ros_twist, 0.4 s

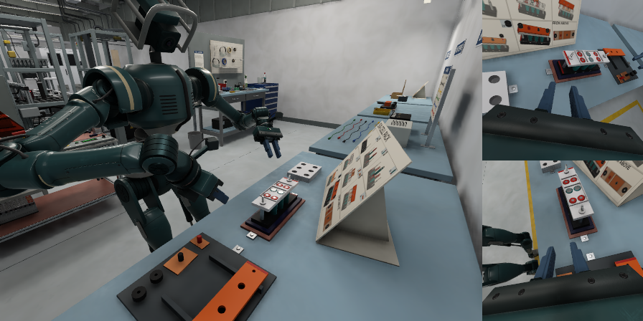R 438 -237 127, 16 65 -74, 97 -22 1, 30. L 460 126 123, 55 -59 -59, -61 -77 19, 28. Base. Camera 714 -645 428, -42 82 -38, 89 46 1

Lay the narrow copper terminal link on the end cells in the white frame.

right_twist: {linear: {x: -0.069, y: -0.121, z: -0.116}, angular: {x: 0.03, y: 0.00, z: -0.04}}
right_gripper: {position: 0.030}
left_twist: {linear: {x: 0.000, y: 0.000, z: 0.000}, angular: {x: 0.00, y: 0.00, z: 0.00}}
left_gripper: {position: 0.028}
cmd_vel: {linear: {x: 0.000, y: 0.000}, angular: {z: 0.000}}
